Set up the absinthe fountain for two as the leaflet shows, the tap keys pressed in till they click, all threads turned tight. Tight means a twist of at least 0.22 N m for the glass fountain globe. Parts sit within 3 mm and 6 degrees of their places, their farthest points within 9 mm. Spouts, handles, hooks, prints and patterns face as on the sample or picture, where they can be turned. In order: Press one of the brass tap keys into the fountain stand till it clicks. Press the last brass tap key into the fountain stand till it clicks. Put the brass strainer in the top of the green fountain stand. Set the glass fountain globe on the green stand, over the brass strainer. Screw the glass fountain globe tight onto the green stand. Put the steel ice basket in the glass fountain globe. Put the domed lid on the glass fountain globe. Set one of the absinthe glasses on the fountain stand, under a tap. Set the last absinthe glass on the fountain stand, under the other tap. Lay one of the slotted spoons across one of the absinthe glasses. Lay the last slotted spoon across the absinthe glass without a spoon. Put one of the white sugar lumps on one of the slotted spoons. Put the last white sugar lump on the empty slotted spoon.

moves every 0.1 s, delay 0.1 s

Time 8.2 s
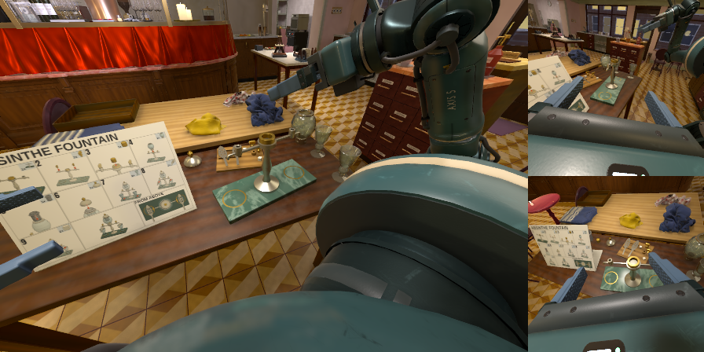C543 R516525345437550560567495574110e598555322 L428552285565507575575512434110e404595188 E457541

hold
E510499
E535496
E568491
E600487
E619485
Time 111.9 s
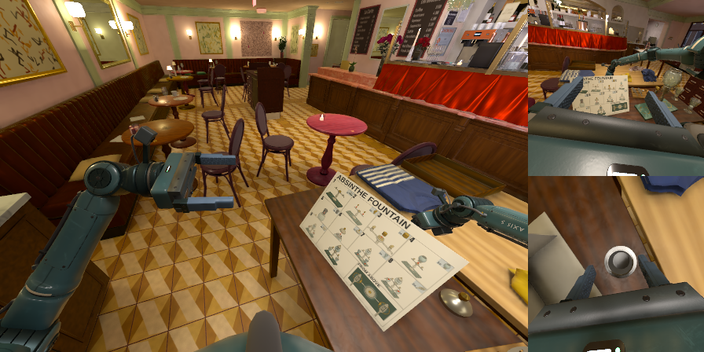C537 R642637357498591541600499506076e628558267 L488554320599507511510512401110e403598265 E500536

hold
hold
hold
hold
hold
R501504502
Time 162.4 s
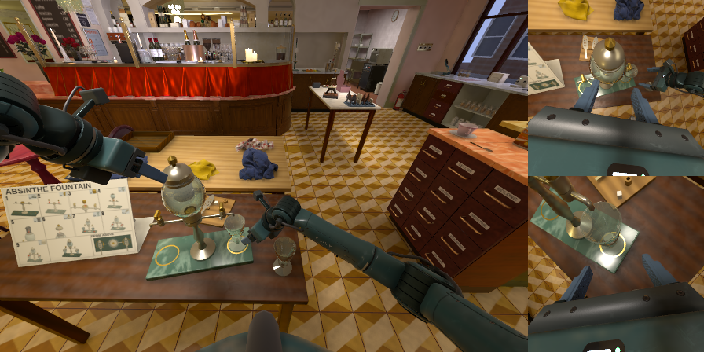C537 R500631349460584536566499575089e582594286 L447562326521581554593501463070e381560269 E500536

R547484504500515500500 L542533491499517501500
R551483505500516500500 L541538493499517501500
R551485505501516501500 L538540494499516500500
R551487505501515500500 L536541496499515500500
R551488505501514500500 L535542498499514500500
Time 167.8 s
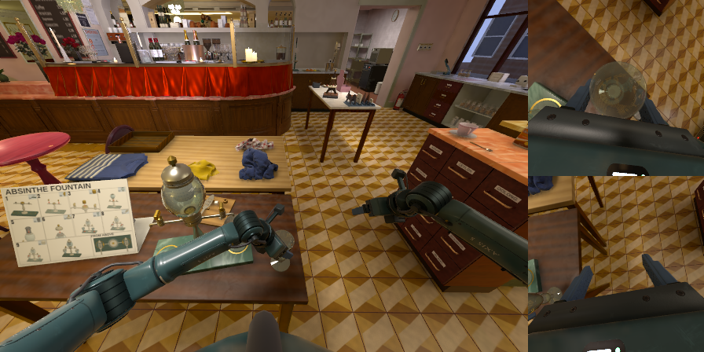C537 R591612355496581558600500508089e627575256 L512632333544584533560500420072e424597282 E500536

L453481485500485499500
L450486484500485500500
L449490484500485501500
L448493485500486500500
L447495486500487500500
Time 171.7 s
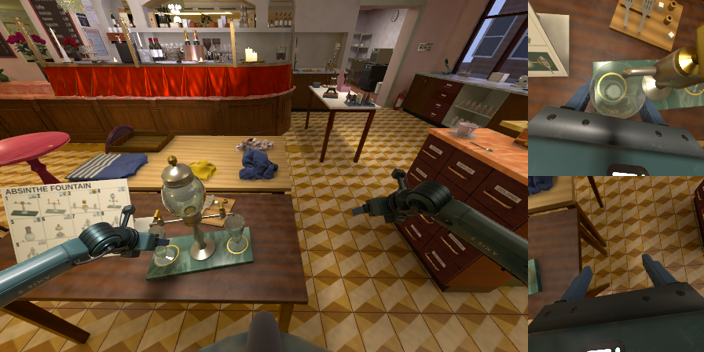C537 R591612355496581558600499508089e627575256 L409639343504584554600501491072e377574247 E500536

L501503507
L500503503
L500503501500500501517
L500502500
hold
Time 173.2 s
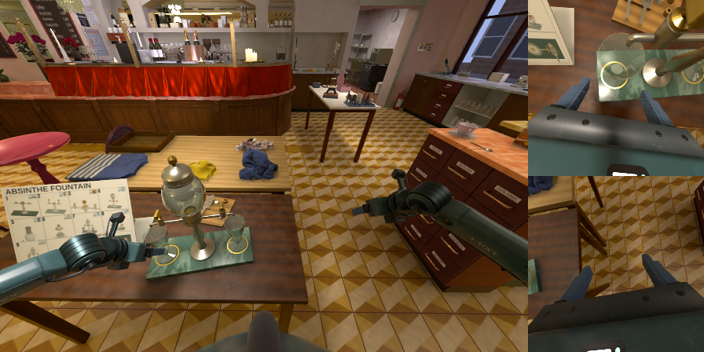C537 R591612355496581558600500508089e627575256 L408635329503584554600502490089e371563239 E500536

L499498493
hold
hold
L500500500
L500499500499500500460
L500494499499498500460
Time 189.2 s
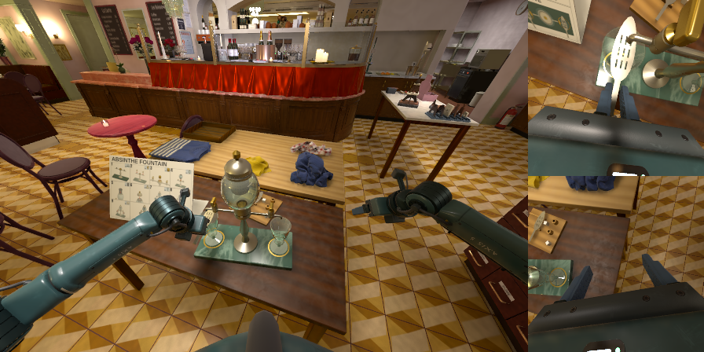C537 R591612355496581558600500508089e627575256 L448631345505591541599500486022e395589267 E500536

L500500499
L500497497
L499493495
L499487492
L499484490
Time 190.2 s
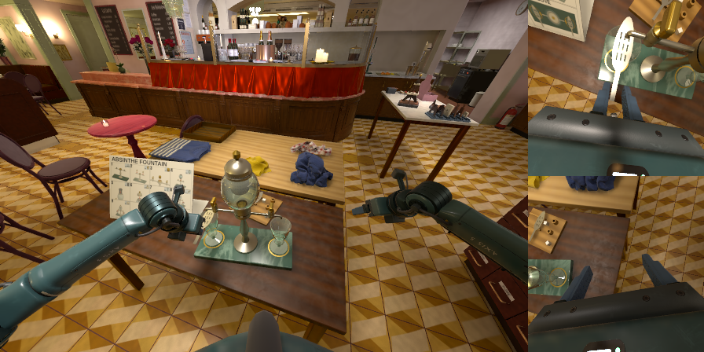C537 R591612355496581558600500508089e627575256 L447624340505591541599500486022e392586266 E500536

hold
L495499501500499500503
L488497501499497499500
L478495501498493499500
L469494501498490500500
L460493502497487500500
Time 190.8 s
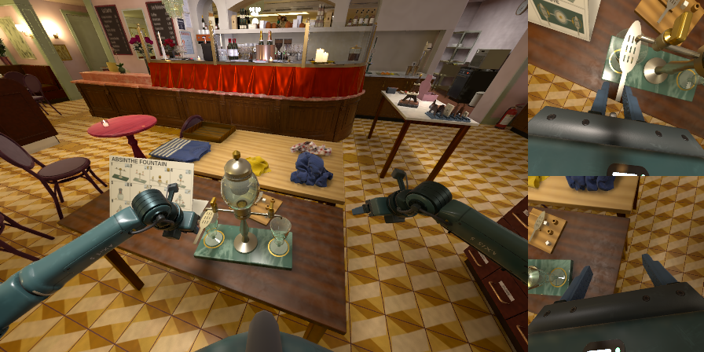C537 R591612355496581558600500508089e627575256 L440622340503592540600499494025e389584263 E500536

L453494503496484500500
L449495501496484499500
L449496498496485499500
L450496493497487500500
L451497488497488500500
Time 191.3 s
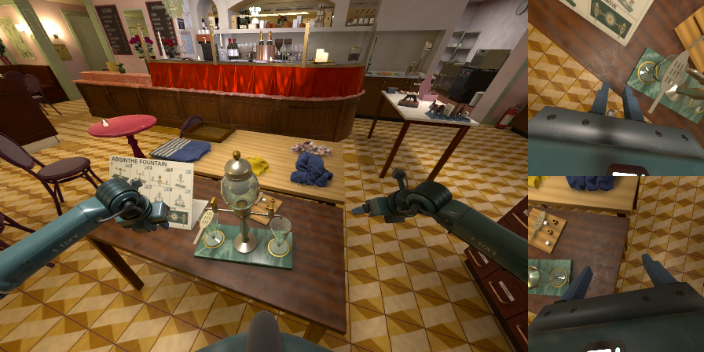C537 R591612355496581558600500508089e627575256 L415619340494594533598499521025e381576256 E500536

L452497482498490500500
L455497477498492500500
L458497472498493500500
L461498470498494500500
L466498473499496500500
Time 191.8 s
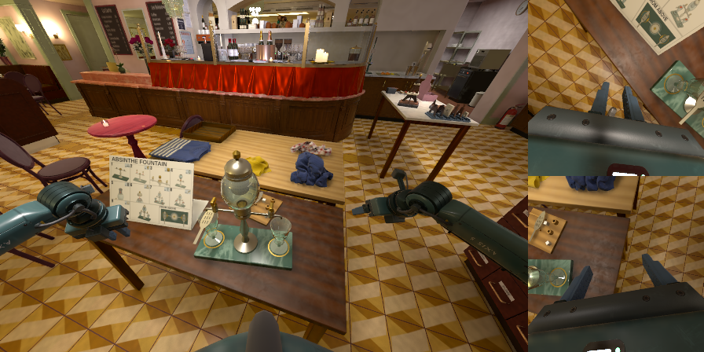C537 R591612355496581558600500508089e627575256 L390617328489595528593500537025e371559241 E500536

L472498477499497500500
L482498484
L489499490500499500500
L495500495500499500500
hold
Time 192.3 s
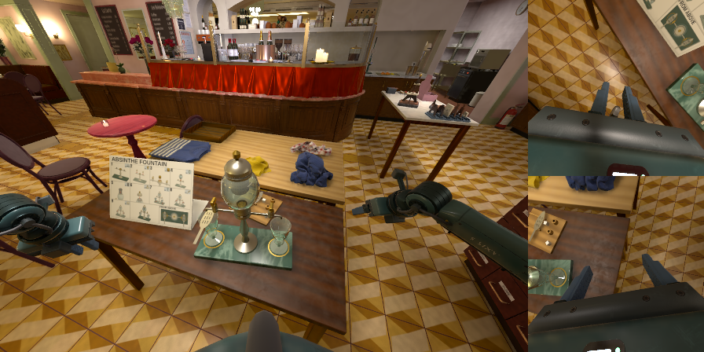C537 R591612355496581558600500508089e627575256 L379617319488596526592500540025e368540235 E500536

hold
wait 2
B500500499
B501502495
B502505486
B503508475
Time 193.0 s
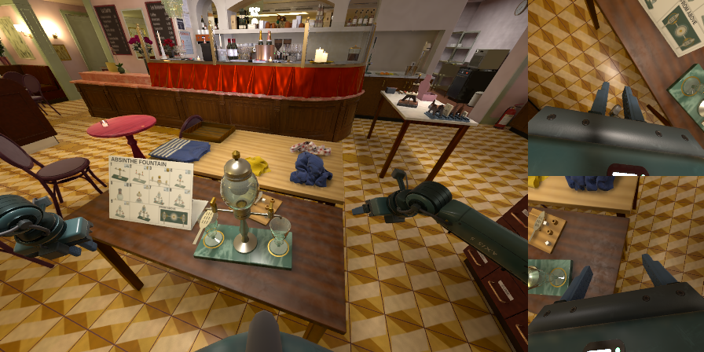C537 R591612355496581558600500508089e626575256 L379616319488596526591501541025e368541236 E500536

B504511464
B506513455
B507516446
B508518439
B509520433
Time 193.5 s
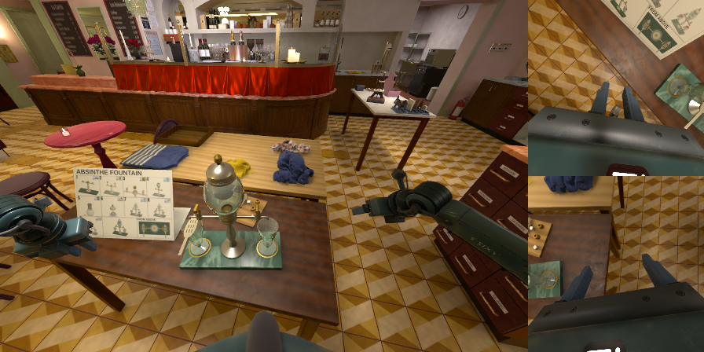C537 R591612355496581558600500508089e627575256 L379617319488596526591501541025e368541235 E500536

B510522427
B510523424
B510523421
B511523421
B511523421
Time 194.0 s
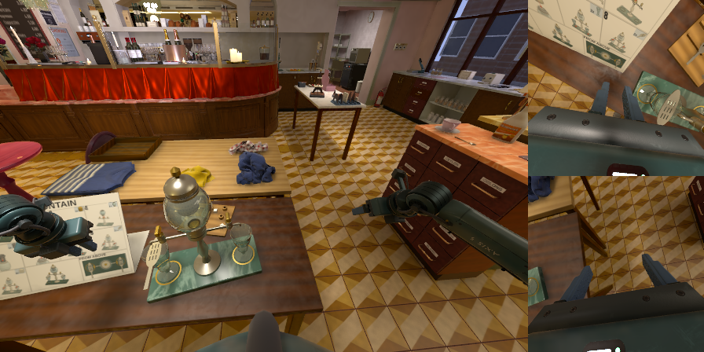C537 R591612355496581558600500508089e627575256 L379617319488596526591501541025e368541235 E500536

B511523422
B510522425
L500500500 B509521430
B508519436
B507517443
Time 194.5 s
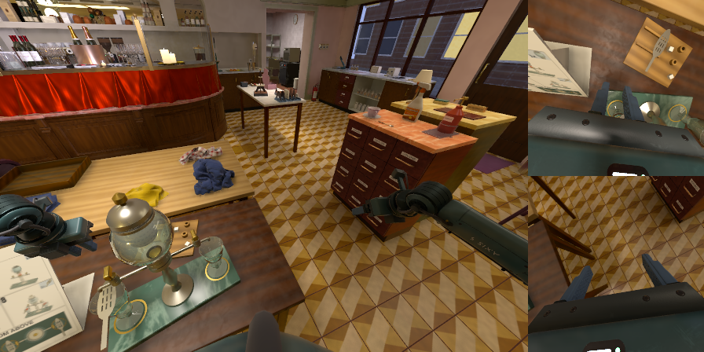C537 R591612355496581558600500508089e627575254 L379617319488596526591501541025e368541239 E500536

B506514452
B505512461
B504509471
B502506481
B501503491
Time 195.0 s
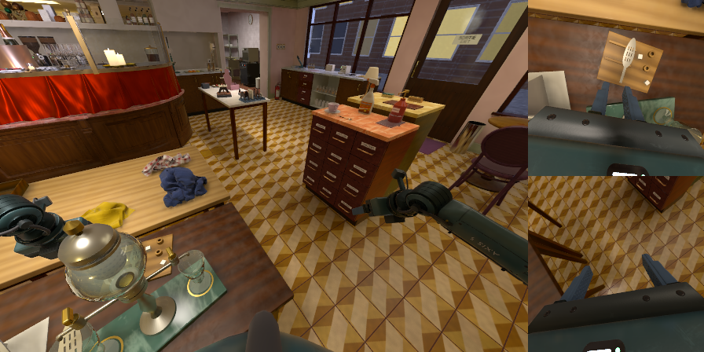C537 R591612355496581558600500508089e627575256 L379617319488596526591501541025e369541235 E500536

hold
hold
hold
hold
L500504501
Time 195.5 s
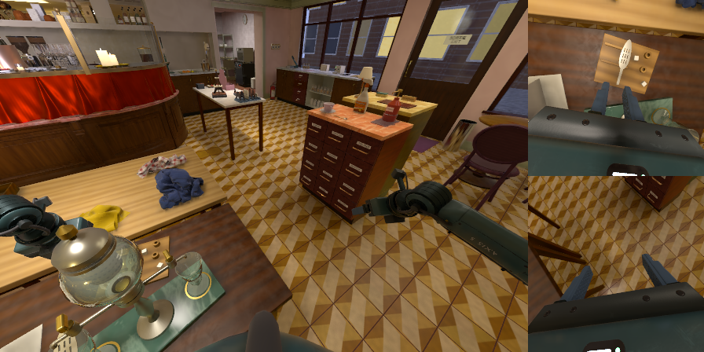C537 R591612355496581558600500508089e627575256 L379617319488596526591501541025e368541235 E500536

L500510503
L500519507
L500527510
L501536511500501500500
L501543511
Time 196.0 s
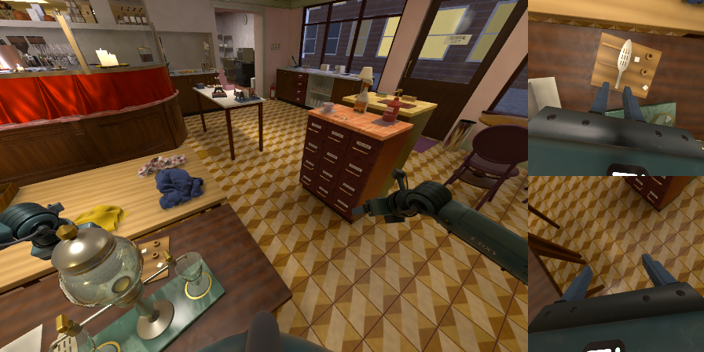C537 R591612355496581558600500508089e627575256 L379628322488596526592500540025e370556238 E500536

L504546508500501500500
L507545504500502500500
L508540501501502501500
L508533499501502501500
L506522498
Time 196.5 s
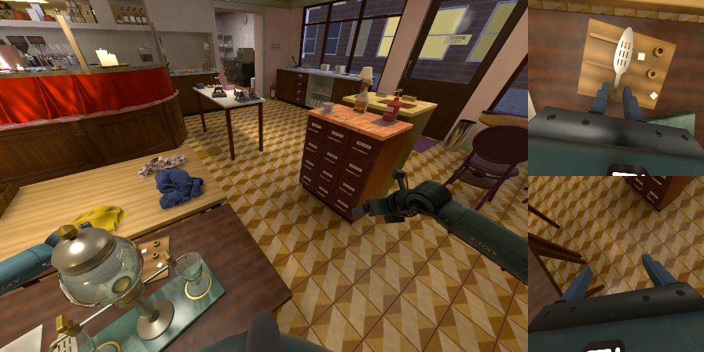C537 R591612355496581558600500508089e627575256 L383651324489596527593501537025e375573241 E500536

L504513498
hold
hold
hold
L499504501
L499509502
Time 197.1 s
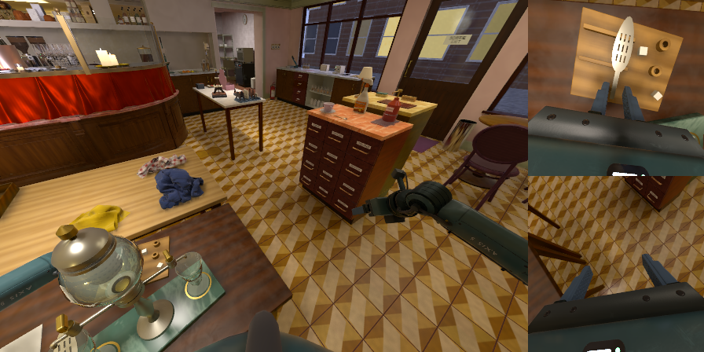C537 R591612355496581558600500508089e627575256 L383655324488596527593501537025e376575241 E500536

L498515504
L498518505
L498517504
L499514503
L500511501
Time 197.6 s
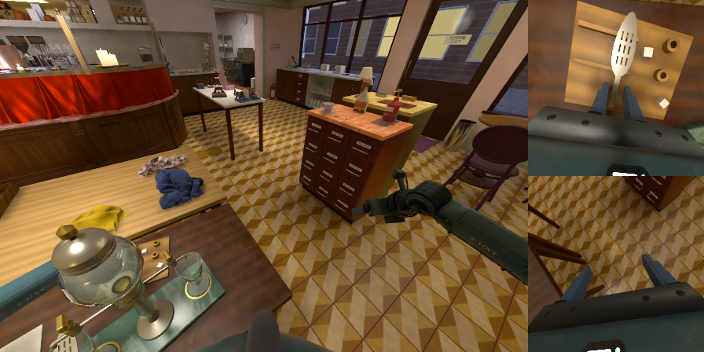C537 R591612355496581558600500508089e627575256 L382662326489596527593501537025e380581243 E500536

L500508500
L500505500
L500502500
hold
L500499500500500500475
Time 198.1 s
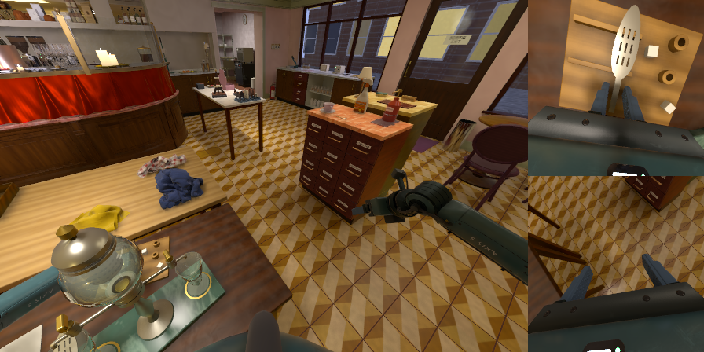C537 R591612355496581558600500508089e627575256 L382666326488596527593501537025e381582244 E500536

hold
L500500500
hold
hold
hold
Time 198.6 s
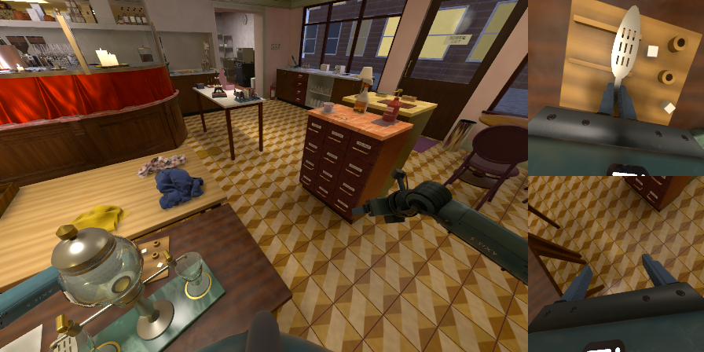C537 R591612355496581558600500508089e627575256 L382665326488596527593501537009e381582244 E500536

L500499500
L500495500
L500489500
L500479500
L499469501
L498461502
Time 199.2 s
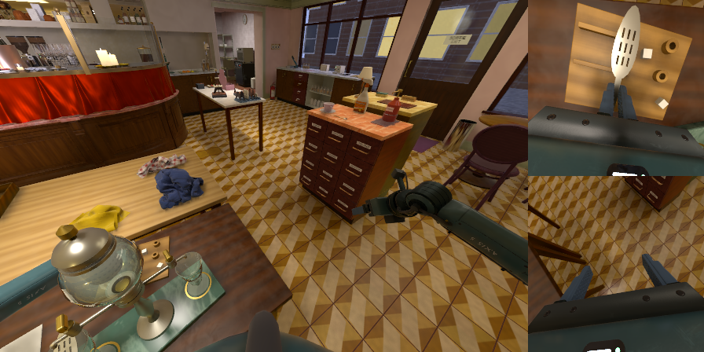C537 R591612355496581558600500508089e627575256 L382657326488596527593501537009e378577242 E500536

L497456504
L497451504
L498449504
L500447502
L501447500
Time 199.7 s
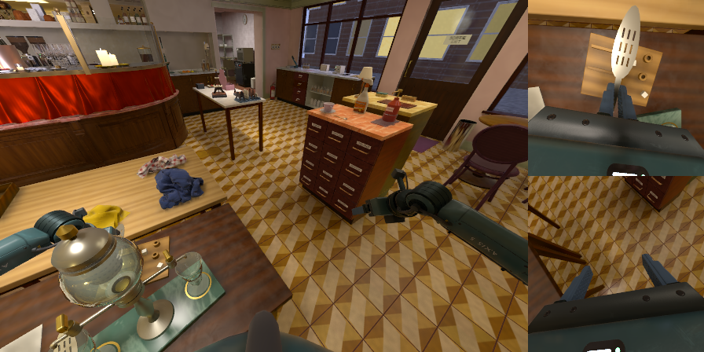C537 R591612355496581558600500508089e627575256 L382627328488596527593501537009e372564241 E500536

L502448499
L502450498
L502454497
L501461496
L501474497
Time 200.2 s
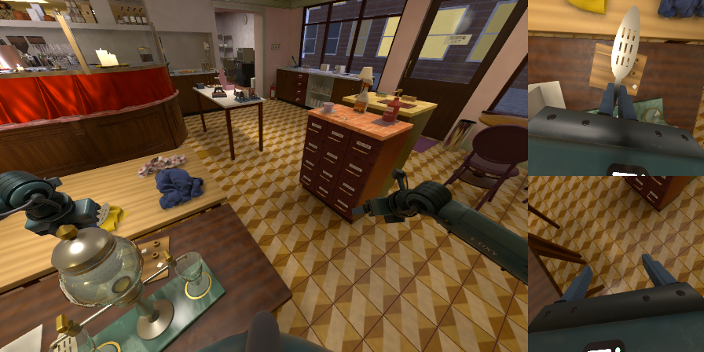C537 R591612355496581558600500508089e627575256 L382603327488596527593501537009e369552240 E500536

L500483499
L500493500
L500498500
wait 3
B500500501
B499497507
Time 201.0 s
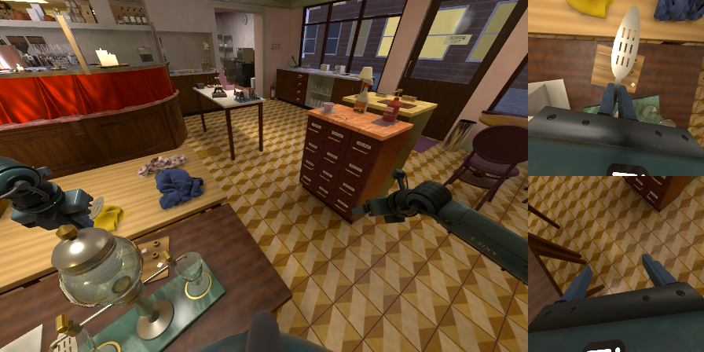C537 R591612355496581558600500508089e627575256 L383600326488596527593501537009e369551239 E500536

B497491517
B495484530
L502498499500500500500 B494478542
L501499500 B493474552
B492470559
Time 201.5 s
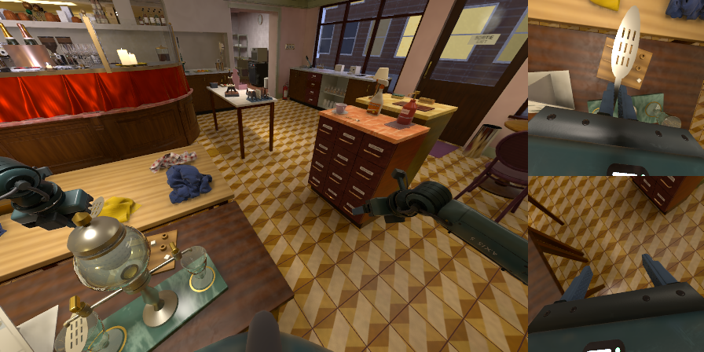C537 R591612355496581558600499508089e627575256 L383600326489596527593501537009e369551240 E500536

B491466566
B491464569
B491464570
B492465569
B492468564
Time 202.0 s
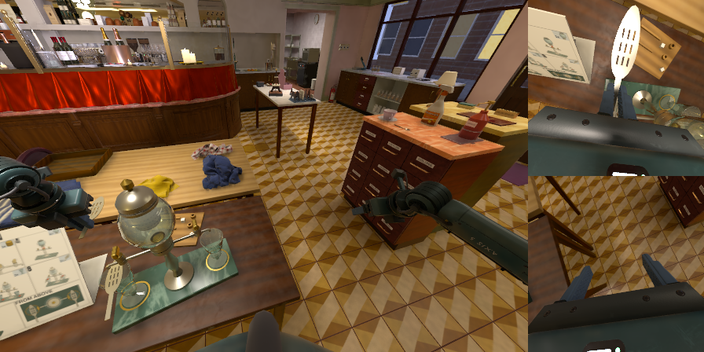C537 R591612355496581558600500508089e627575257 L383600327489596527593501537009e369551240 E500536

B492470559
B493474551
B495480541
B496486530
B498492517
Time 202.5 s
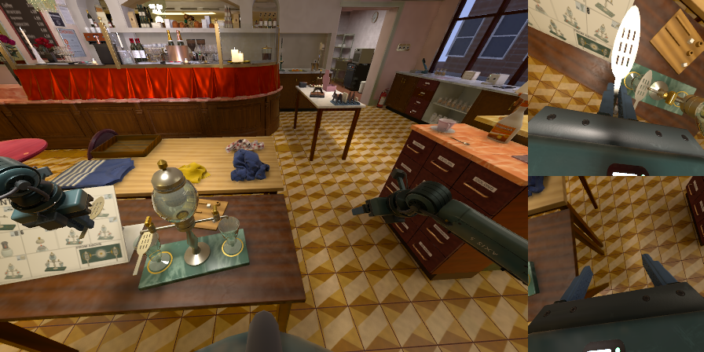C537 R591612355496581558600500508089e627575256 L383600326488596527593501537009e369551239 E500536

hold
hold
hold
hold
hold
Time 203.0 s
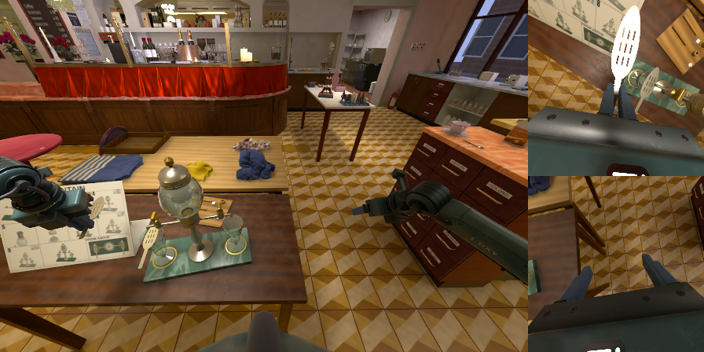C537 R591612355496581558600499508089e627575256 L383601327489596527593501537009e369551240 E500536

hold
hold
L499504496
L499508491
L499515483
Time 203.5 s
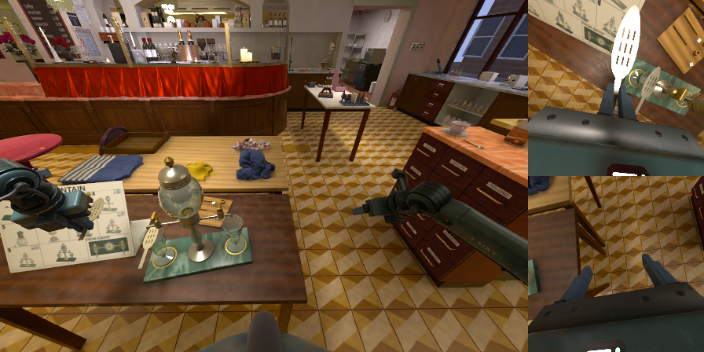C537 R591612355496581558600500508089e627575256 L382603324488596527593501537009e369548238 E500536

L498522475500501500500
L499528468
L500533464
L502536463500501499500
L505537464
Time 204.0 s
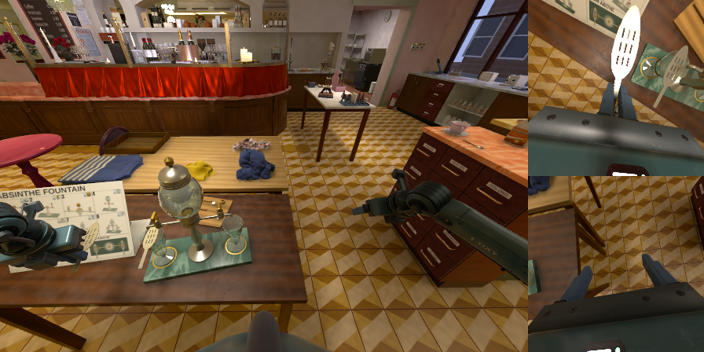C537 R591612355496581558600500508089e627575256 L383620306490596527594500535009e370525232 E500536

L509538465500502500500
L514538468
L520538470500502500500
L526536474500502500500
L534531480500502500500
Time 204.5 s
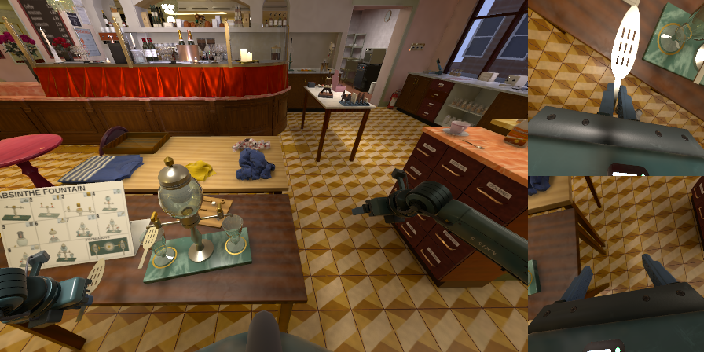C537 R591612355496581558600500508089e627575256 L392638291491596527595500532009e369531232 E500536

L541526486500503500500
L547518494500503500500
L550509501500503500500
L551499507500503500500
L551492511500503500500
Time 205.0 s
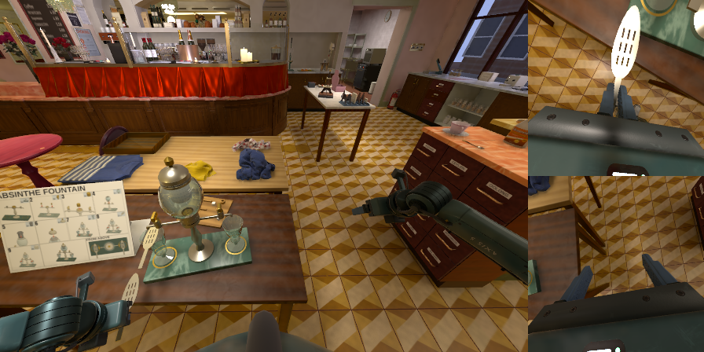C537 R591612355496581558600499508089e627575256 L420645289492596528596500527009e369554235 E500536

L549486514500503500500
L546483516
L546481518501502500500
L544480519501502500500e526541531
L544479520500502500500
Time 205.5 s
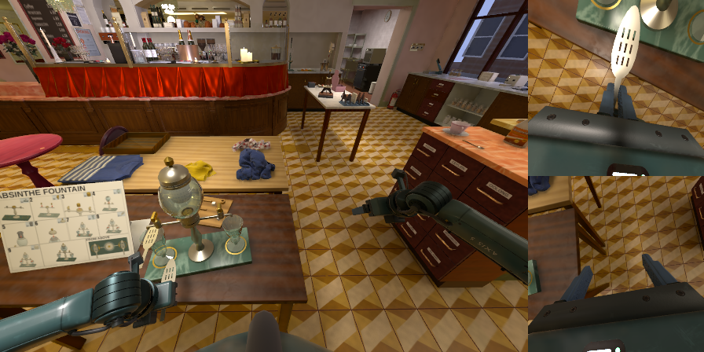C537 R591612355496581558600499508089e627575256 L444635299493596528597500524009e380579247 E500536

L543479521500502500500
L543481522500502500500
L544483523500502500500e539512548
L543487524e535496553
L543490525500501500500e533487552
